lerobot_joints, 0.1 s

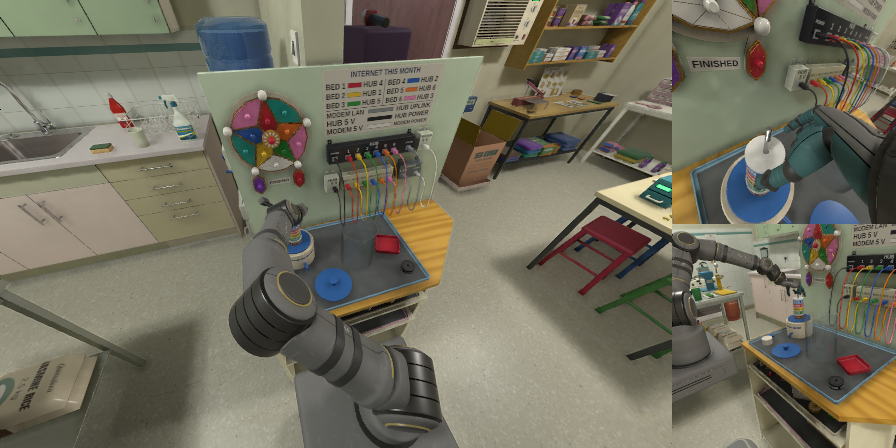R joints -65 47 -66 96 22 23 76, 615 96 233, 46 27 -85, 51 -86 0, 49, tips 13 -3 104, 13 81 106, 6 37 62. Torso joints 569. Base. Head -18 44. Camera 17 134 765, 68 -22 -69, -31 -95 0
{"j1.pos": -65.5, "j2.pos": 46.7, "j3.pos": -65.7, "j4.pos": 96.4, "j5.pos": 22.4, "j6.pos": 23.1, "j7.pos": 76.3, "grip.pos": 61, "thumb_x.pos": 12.9, "thumb_y.pos": -2.6, "thumb_z.pos": 104.5, "index_x.pos": 12.6, "index_y.pos": 81.3, "index_z.pos": 105.6, "middle_x.pos": 5.5, "middle_y.pos": 36.6, "middle_z.pos": 62.0, "t1.pos": 569.1, "forward.pos": 0.0, "left.pos": 0.0, "turn_left.pos": 0.0, "pan.pos": -18.0, "tilt.pos": 44.0}

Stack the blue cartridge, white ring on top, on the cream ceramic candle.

{"j1.pos": -63.1, "j2.pos": 49.6, "j3.pos": -63.3, "j4.pos": 94.0, "j5.pos": 23.6, "j6.pos": 22.4, "j7.pos": 77.2, "grip.pos": 57, "thumb_x.pos": 12.9, "thumb_y.pos": 0.4, "thumb_z.pos": 104.5, "index_x.pos": 12.6, "index_y.pos": 79.3, "index_z.pos": 105.6, "middle_x.pos": 5.6, "middle_y.pos": 36.6, "middle_z.pos": 62.2, "t1.pos": 569.1, "forward.pos": 0.0, "left.pos": 0.1, "turn_left.pos": 0.0, "pan.pos": -17.9, "tilt.pos": 44.0}
